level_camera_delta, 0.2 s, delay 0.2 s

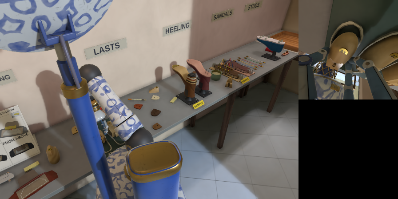R -315 868 853, 21 93 -31, 83 0 56, 33, tips 0 -58 146, 4 7 146, -6 5 146. Base. Camera 922, -3 59 80, 100 5 0

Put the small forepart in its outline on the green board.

R499523502500501501503t500533495i474481474m529482474
